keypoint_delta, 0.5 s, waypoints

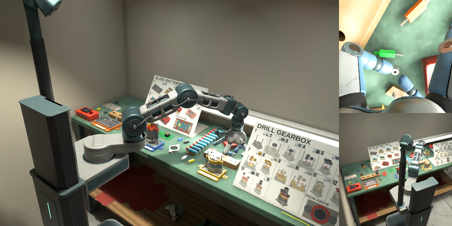R 349 798 1225, 0 100 0, 74 0 67, 22, tips 0 -20 127, 125 0 137, 0 20 128, -125 0 137. Base. Camera 791, 1 41 91, 100 -1 0

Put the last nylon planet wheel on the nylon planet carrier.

R500508499513500514487500490t500509500i498500502m500491500r501500501 B500500500
